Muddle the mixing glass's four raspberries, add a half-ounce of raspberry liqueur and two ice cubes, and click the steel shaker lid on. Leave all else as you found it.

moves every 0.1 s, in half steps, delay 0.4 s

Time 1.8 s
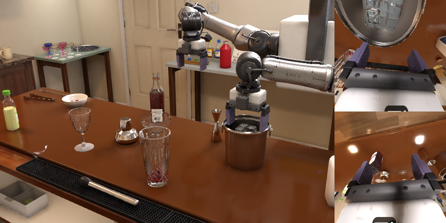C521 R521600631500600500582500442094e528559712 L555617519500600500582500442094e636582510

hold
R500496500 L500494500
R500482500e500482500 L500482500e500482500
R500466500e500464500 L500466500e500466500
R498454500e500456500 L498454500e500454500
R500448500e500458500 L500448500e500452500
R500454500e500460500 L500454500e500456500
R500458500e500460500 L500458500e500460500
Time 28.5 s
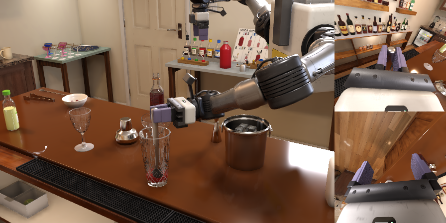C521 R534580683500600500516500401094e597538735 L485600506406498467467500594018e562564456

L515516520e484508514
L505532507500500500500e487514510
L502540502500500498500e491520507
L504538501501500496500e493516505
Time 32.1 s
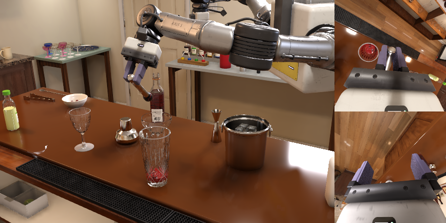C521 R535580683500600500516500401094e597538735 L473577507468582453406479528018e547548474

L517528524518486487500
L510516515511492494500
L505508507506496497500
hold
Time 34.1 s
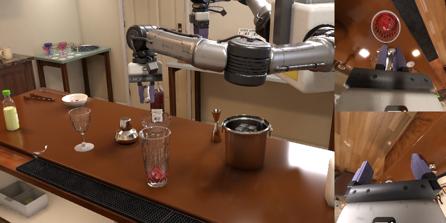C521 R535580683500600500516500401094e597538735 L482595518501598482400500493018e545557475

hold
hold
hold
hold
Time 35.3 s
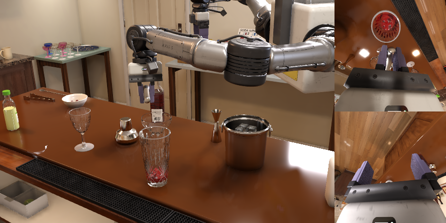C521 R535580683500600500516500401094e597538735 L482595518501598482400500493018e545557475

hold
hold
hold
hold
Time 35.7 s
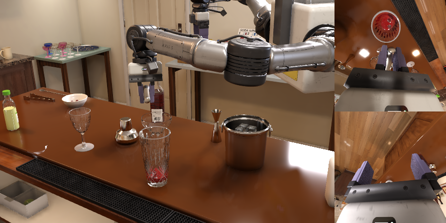C521 R535580683500600500516500401094e597538735 L482595518501598482400500493018e545557475

hold
hold
hold
hold
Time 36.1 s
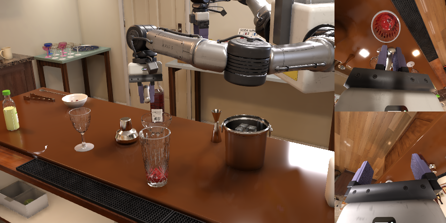C521 R535580683500600500516500401094e597538735 L482595518501598482400500493018e545557475

hold
hold
hold
L497500492502494502500
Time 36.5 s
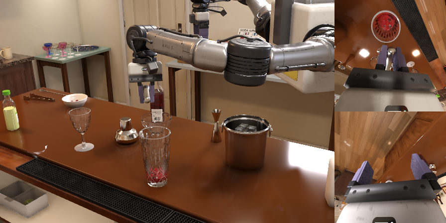C521 R535580683500600500516500401094e597538735 L482595518501598482400500493018e545557475

L494502485504486501500
L490506475506478501500
L489510465506470503500
L483512452509458505500
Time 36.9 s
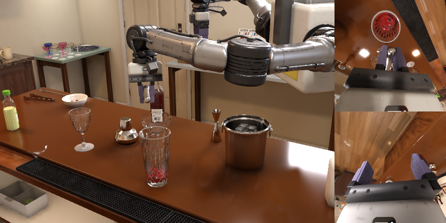C521 R535580683500600500516500401094e597538735 L482595518501598482400500493018e545557475

L480516442511450505500
L477518435511444507500
L474522431511442507500
L475536435511446507500
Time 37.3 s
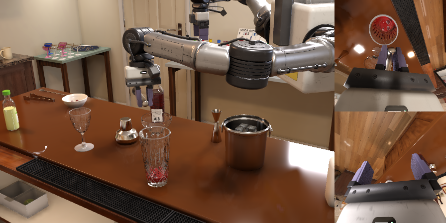C521 R535580683500600500516500401094e597538735 L480596513502599486403499477018e546558473

L478556443509454507500e510524486
L484578456507466505500
L487594467505480503500
L493604477502490502500
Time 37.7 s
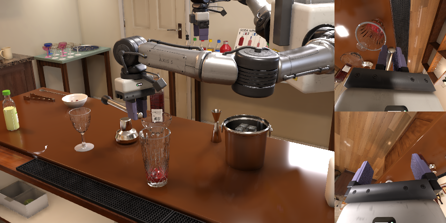C521 R535580683500600500516500401094e597538735 L475600499502600495421499439018e549562470

L494604485
L494604489
L495604491e494544517
L497600490
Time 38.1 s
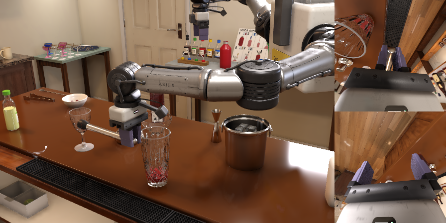C521 R535580683500600500515500401094e597538735 L471617488500600500440500420018e550570468

L497590492
L497570496
L498548500
L500530500
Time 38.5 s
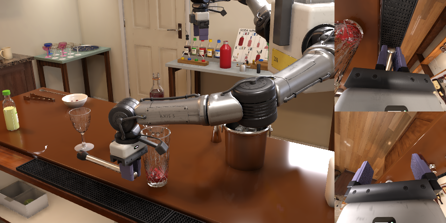C521 R535580683500600500515500401094e597538735 L470640485500600501441501419018e549581471

L500518500500500500520
L500508500
L498502500
hold
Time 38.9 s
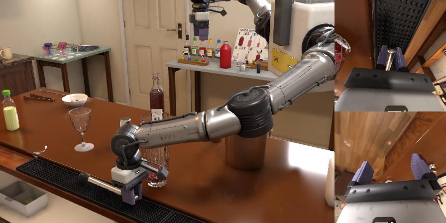C521 R535580683500600500516500401094e597538735 L469656484500600501441501419018e548589476

hold
hold
hold
hold
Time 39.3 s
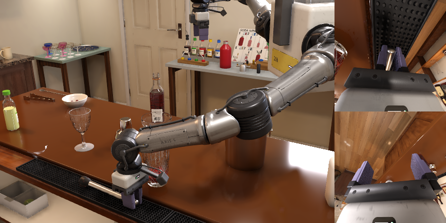C521 R535580683500600500516500401094e597538735 L469659484500600501441501419021e548591477

hold
hold
L502500500
hold
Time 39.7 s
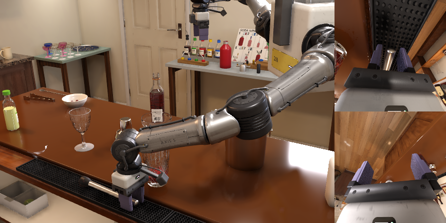C521 R535580683500600500516500401094e597538735 L469659484500600501441500419038e548591477

hold
hold
hold
hold
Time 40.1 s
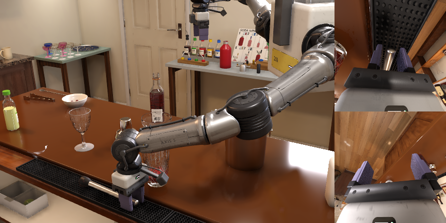C521 R535580683500600500515500401094e597538735 L469659484500600501441501419038e548591477

hold
hold
L500496500
L500482500
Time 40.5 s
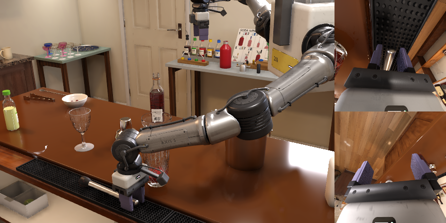C521 R535580683500600500515500401094e597538735 L469659484500600501441501419038e548591476

L500462500
L500432500
L500406500e506448473
L500386498e506438473
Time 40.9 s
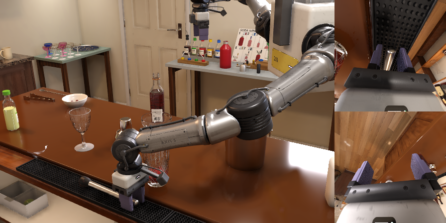C521 R535580683500600500516500401094e597538735 L470659484500600501441501419038e548591476

L500376500e505440479
L500372502500500500500e502442486
L500374500e503438490
L500384500
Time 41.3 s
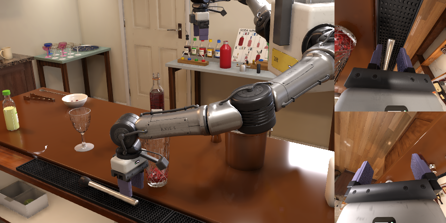C521 R535580683500600500516500401094e597538735 L470645484500600500441500419038e549583472

L500400500
L500428502
L500456500
L500480500
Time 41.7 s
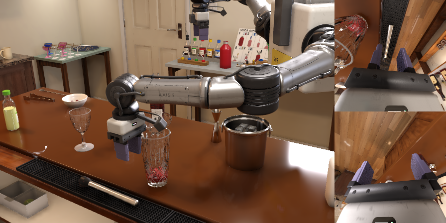C521 R535580683500600500515500401094e597539735 L470617484499600500441500419038e550570468

hold
hold
hold
hold
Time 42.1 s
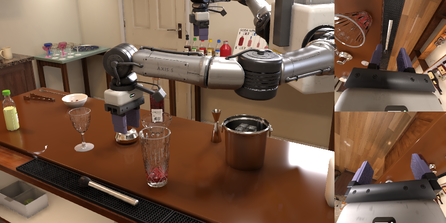C521 R535580683500600500515500401094e597539735 L470600484500600500441500419038e550562468

hold
L502500500
B498499505
B494494517
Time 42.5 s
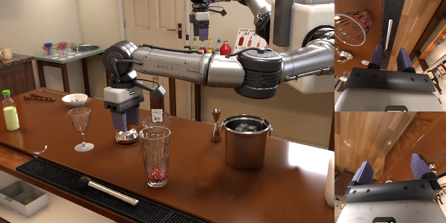C521 R535580683500600500515500401094e597539735 L470599484500600500441500419038e550562469

R502500500 B488488532
B482483546
B478479557
B474477565
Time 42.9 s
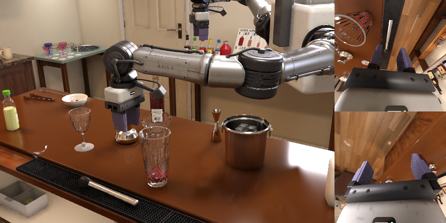C521 R534580683500600500516500401094e597539735 L471599484500600500442500419038e551562468

B471478569
B470480569
B472482564
B475486555
